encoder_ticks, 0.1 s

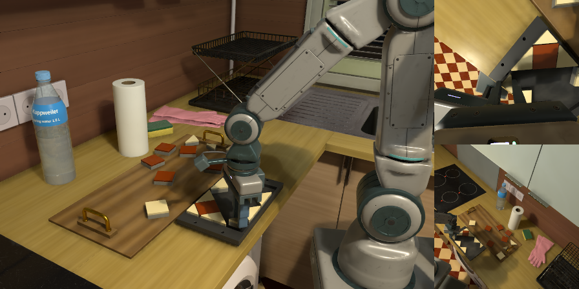R joints 10 0 3 141 0 40 -31, 346 -37 49, 0 0 -100, 40 -92 0, 22. Torso joints 488. Base. Camera 320 667 559, 10 -90 -43, -99 -12 2
2164,2046,2080,3649,2048,2498,1699,22,488,0,0,2048

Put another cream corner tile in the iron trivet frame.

2161,2063,2082,3661,2046,2469,1706,0,488,0,0,2048
